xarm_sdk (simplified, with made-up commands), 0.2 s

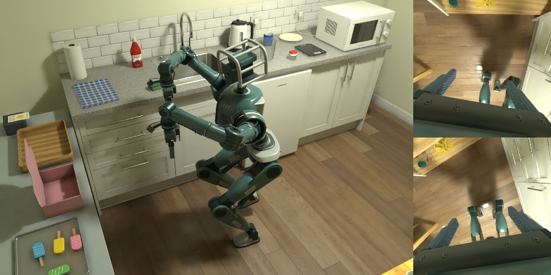R 416 -19 1063, 0 0 -100, 0 -100 0, 110. L 449 286 1019, 0 -2 -100, 0 -100 2, 110. Base. Camera 553 1564 2000, -17 -79 -59, -98 21 0
right.set_servo_cartesian([416.1, -18.6, 1062.8, -179.9, 0.0, 0.0])
right.set_gripper_position(850)
left.set_servo_cartesian([448.8, 286.4, 1019.0, 178.9, 0.0, 0.2])
left.set_gripper_position(850)
base.move(0.0, 0.0, 0.0)

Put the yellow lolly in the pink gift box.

right.set_servo_cartesian([415.8, -18.4, 1062.9, -179.9, 0.0, 0.0])
left.set_servo_cartesian([448.6, 286.6, 1019.0, 178.9, 0.0, 0.2])
base.move(64.1, 7.6, 1.7)
